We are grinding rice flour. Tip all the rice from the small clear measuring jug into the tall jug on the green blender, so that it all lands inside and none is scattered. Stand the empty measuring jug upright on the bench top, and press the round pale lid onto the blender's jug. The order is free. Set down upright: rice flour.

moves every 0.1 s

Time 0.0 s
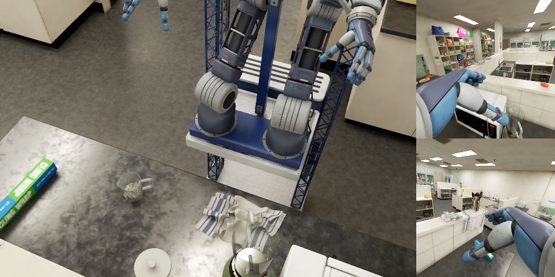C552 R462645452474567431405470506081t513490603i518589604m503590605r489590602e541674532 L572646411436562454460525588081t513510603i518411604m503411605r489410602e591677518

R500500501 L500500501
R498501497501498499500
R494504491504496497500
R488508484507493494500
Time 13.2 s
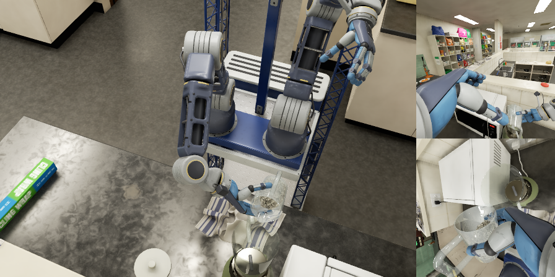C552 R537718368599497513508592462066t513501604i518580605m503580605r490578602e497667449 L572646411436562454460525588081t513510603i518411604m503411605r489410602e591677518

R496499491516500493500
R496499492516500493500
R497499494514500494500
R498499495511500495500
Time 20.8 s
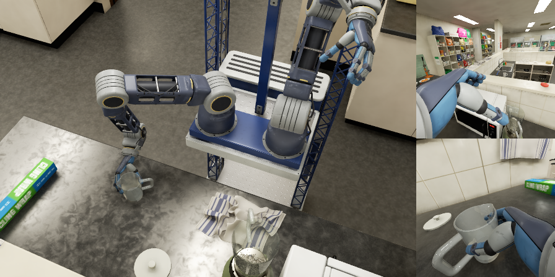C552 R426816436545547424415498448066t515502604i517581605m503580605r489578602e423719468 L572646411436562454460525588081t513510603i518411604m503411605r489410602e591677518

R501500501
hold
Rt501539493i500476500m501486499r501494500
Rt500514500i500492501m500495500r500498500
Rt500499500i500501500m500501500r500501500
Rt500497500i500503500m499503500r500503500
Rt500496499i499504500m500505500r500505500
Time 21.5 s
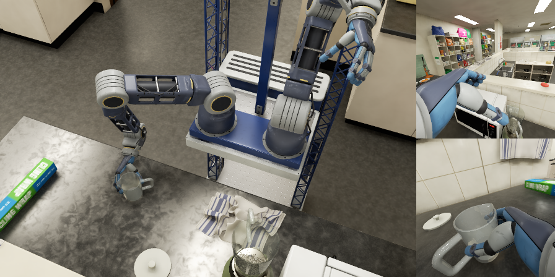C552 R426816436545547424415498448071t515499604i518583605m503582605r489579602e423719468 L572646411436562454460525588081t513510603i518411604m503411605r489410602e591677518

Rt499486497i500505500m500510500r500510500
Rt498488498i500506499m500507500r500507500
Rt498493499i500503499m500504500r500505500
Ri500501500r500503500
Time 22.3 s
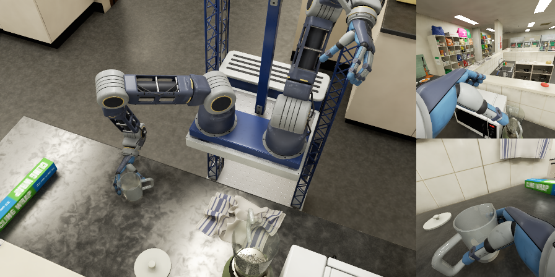C552 R426816436546547424415498448081t513489603i517589604m503590605r489590602e423719468 L572646411436562454460525588081t513510603i518411604m503411605r489410602e591677518

R496493508t500501500
R492485514
R489473518
R489462516
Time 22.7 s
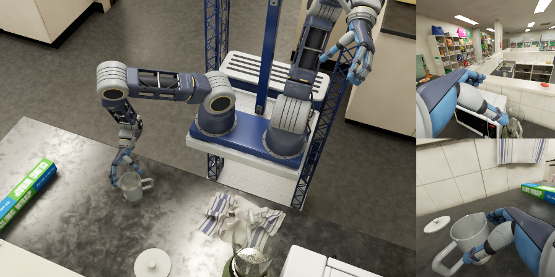C552 R422807442545547424415498448081t513490603i517589604m503590605r489590602e425713471 L572646411436562454460525588081t513510603i518411604m503411605r489410602e591677518

R496457502503500502500
R503459484506500504500
R511469467508499505500
R516480457511499507500
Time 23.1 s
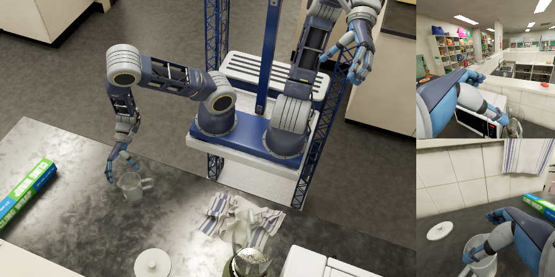C552 R424793433543557430415498447081t513489603i517589604m503590605r489590602e437693466 L572646411436562454460525588081t513510603i518411604m503411605r489410602e591677518

R518488452512498508500
R519493452512498508500
R519498452512499508500
R520500452513499508500
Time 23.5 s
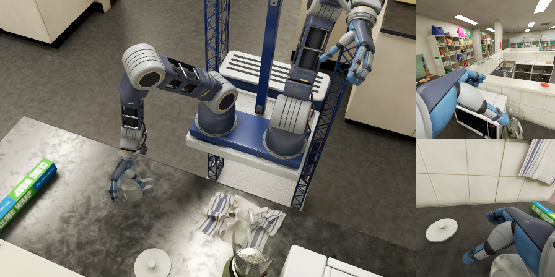C552 R432791412536574443417499445081t513489603i517589604m503590605r489590602e455682453 L572646411436562454460525588081t513510603i518411604m503411605r489410602e591677518

R520503452513499508500
R519505452512499509500
R519508452512499509500
R519510452512499508500
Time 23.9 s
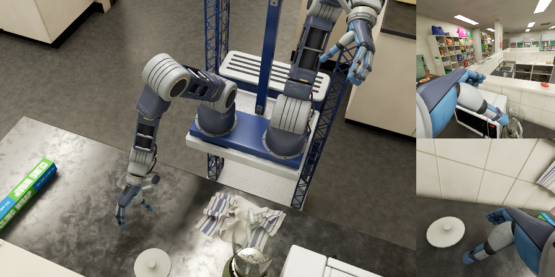C552 R439795391527587459418499443081t513489603i517589604m503590605r489590602e472680440 L572646411436562454460525588081t513510603i518411604m503411605r489410602e591677518

R519514454512499508500e540512465
R518517456512499508500e548519460
R516520460510499507500e549527459
R514522467506499505500e543531463
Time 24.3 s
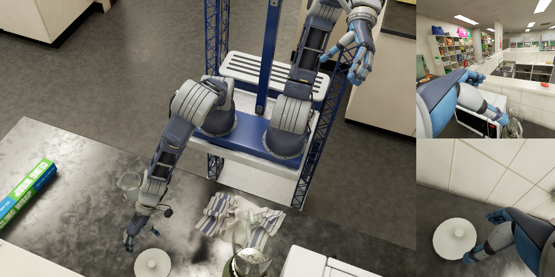C552 R446803373519595475419500442081t513489603i517589604m503590605r489590602e491688423 L572646411436562454460525588081t513510603i518411604m503411605r489410602e591677518

R509521479503500503500e530529472
R504516490501500501500e519523481
R501509498e511514489
R501503500e507507495
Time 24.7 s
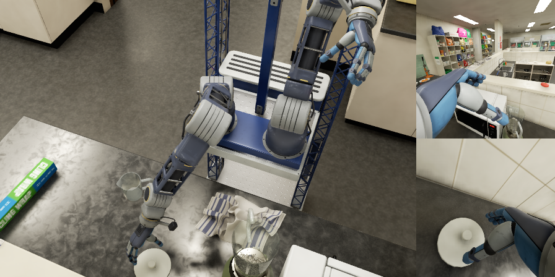C552 R448810369517596476419500441081t513489603i517589604m503590605r489590602e500697414 L572646411436562454460525588081t513510603i518411604m503411605r489410602e591677518

hold
hold
hold
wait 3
R499499502
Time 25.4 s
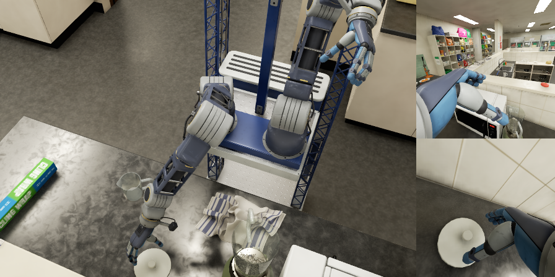C552 R448810368517596476419500441081t513489603i517589604m503590605r489590602e501698414 L572646411436562454460525588081t513510603i518411604m503411605r489410602e591677518

hold
hold
hold
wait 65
R503508498t500516502i500485502m500489500r500488500e507511493
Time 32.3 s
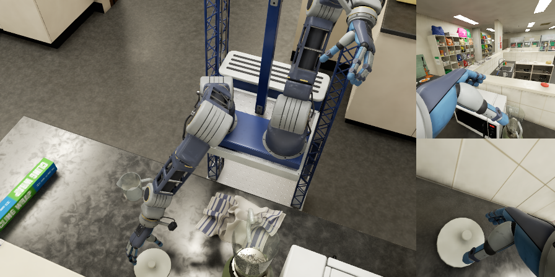C552 R448810369517596476419500442081t513490603i517589604m503589605r489590602e500698414 L572646411436562454460525588081t513510603i518411604m503411605r489410602e591677518

R505518495t500518502i500483502m500488500r500487500e514522486
R506525493t500516501m500488500r500488500e519532482
R506526493t500511500i500490500m500488500r500487500e517533484
R505522495t500504500i500498500m500489500r500494500
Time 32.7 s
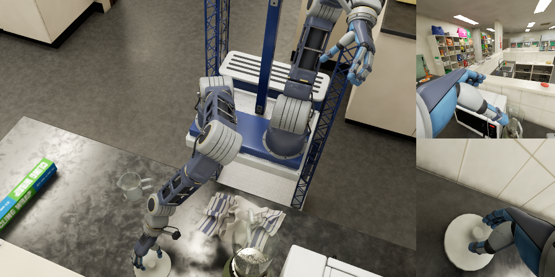C552 R450821365517596477419500441050t513509605i517570606m503573605r489573602e507710407 L572646411436562454460525588081t513510603i518411604m503411605r489410602e591677518

R503516497t500503500i500498500m500495500r500495500
R502508498m500501500r500497500
Rt501512498i500493499m500499499
Rt500501500i500498500m500497500
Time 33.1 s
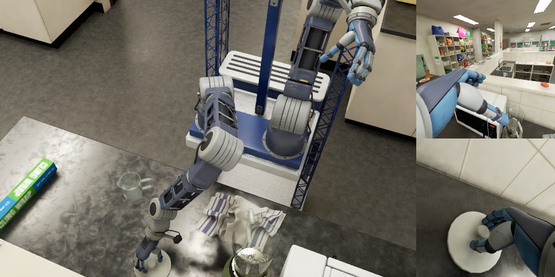C552 R451824364517596476419500441041t513515604i517567605m503570605r489569602e508715406 L572646411436562454460525588081t513510603i518411604m503411605r489410602e591677518

Rt501514498i500493499m500493499
Rt499503500i500494500m500495500r500494500
Rt500510500i500488500m500488500r500488500
Rt499501501i500490500m500489501r500488500
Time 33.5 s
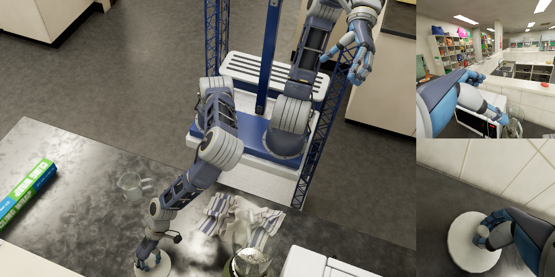C552 R451824364517596476419500441025t513522604i517558606m503560605r489561602e508715406 L572646411436562454460525588081t513510603i518411604m503411605r489410602e591677518

Rt500501501i500495500m500490501r500490500
Rt500497500i501500500m500495500
Rt501511497i500494498m500499498r500494500
Rt502520494i500488497m500498498
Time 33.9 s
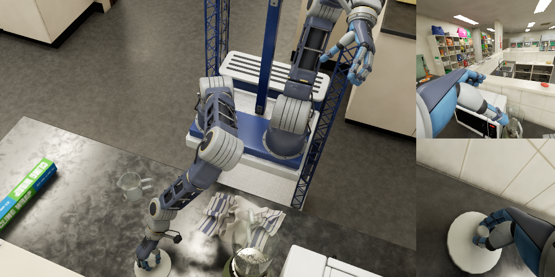C552 R451824364517596476419500441019t513523604i518555605m503554605r489553602e508715406 L572646411436562454460525588081t513510603i518411604m503411605r489410602e591677518

Rt501517495m500498498r500496500
Rt501517495i499487497m500496499r500497500
Rt501520493i499485495m501495498
Rt502522492i499484494
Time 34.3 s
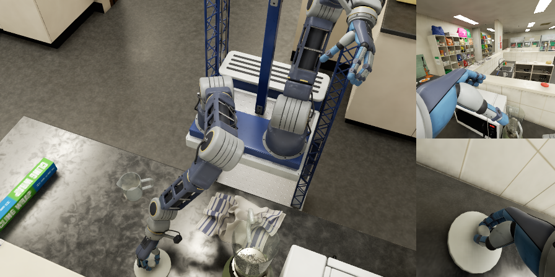C552 R451824364517596476419500441015t513525604i517554605m503552604r489550602e508715406 L572646411436562454460525588081t513510603i518411604m503411605r489410602e591677518

Rm501495498r500498500
R500498501
R501490501m500495499
R501479501
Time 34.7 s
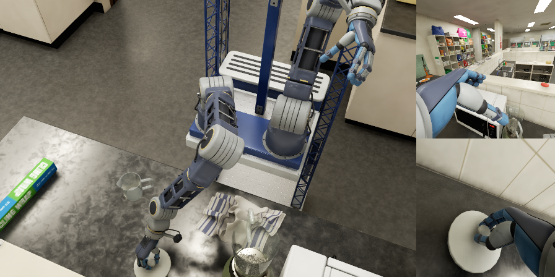C552 R451821364517596476419500442014t512526604i517553605m504552604r489548602e508713406 L572646411436562454460525588081t513510603i518411604m503411605r489410602e591677518

R500467501500501500500t502519493i500486495
R500459501500502500500t503517494m500496498
R502452501500502500500t503515495i499488496e497456525
R503448501500502500500t501511497i499491498r500499500e494453530
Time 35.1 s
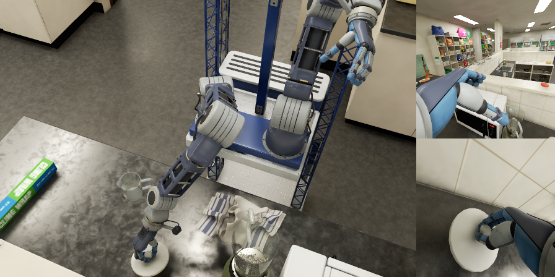C552 R451803364516596476417500444009t513529603i518550604m503552604r489548602e508698414 L572646410436562454460525588081t513510603i518411604m503411605r489410602e591677518

R503446501500502500500t501509498i499492498m500496499e494454534
R504446500500502500500e492457537
R506446500500502500500t501507499i499493498m500498500e489460541
R507446500500502500500t501504499i499494498m500499499
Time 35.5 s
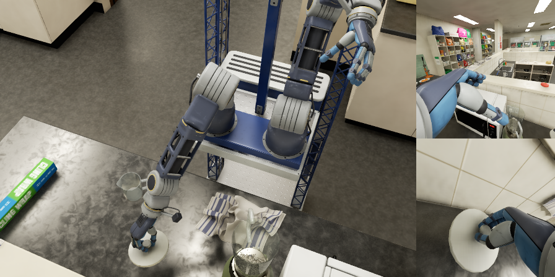C552 R453780364516596475416500446010t513529603i518551605m503552605r489547602e505679430 L572646411436562454460525588081t513510603i518411604m503411605r489410602e592677518

R509447499500502500500t500502500i499496499m500499500
R510447499500502500500t500501500i500497499m501500500
R512448499500502500500t500499500
R515448498i500498499
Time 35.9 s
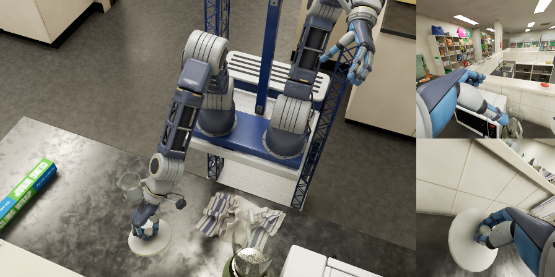C552 R458757363514596475414500449013t513526604i518551605m504552605r489547602e499667449 L572646411436562454460525588081t513510603i518411604m503411605r489410602e591677518

R519450497500502499500i500499500m500501500e501487528
R522451496t500501500m499500500
R526454495500502500500t501504499i500498499m499499499
R529456494500502500500t501506499i499496499m500498499
